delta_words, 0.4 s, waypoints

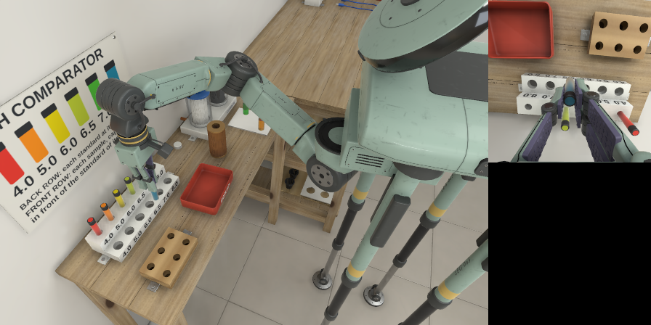R -242 621 519, 1 100 -1, -31 -1 -95, 14. Base. Camera 767, -1 73 68, 100 1 0

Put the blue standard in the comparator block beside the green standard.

R left 26 up 2 away 87 tipaway 1 close 14 B500500500
